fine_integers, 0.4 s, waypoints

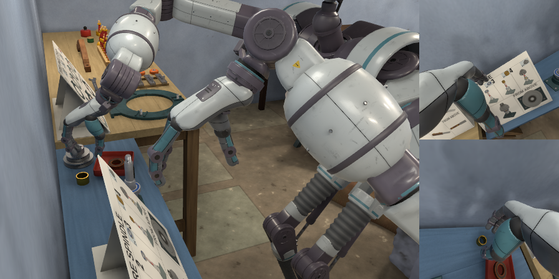R 784 -170 132, -1 0 -100, 82 -57 -1, 49, tips 22 23 154, 33 92 155, 9 93 155. L 628 298 333, 0 0 -100, -100 0 0, 119, tips 22 14 152, 30 -130 154, 6 -130 154. Base. Camera 841 833 703, -36 -80 -48, -92 39 4
78355,-17002,13245,-27861,-14479,132,4875,2162,2342,15363,3349,9238,15478,913,9276,15472,62788,29765,33335,-22182,22197,42,11900,2155,1365,15191,2990,-12961,15359,581,-13012,15448,0,0,0

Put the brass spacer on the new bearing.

80318,-20436,7444,-29194,-11814,-24,4936,2184,2341,15371,3335,9261,15507,911,9283,15478,62789,29777,33346,-22185,22202,48,11900,2155,1365,15191,2990,-12961,15359,581,-13011,15448,0,-3,-1
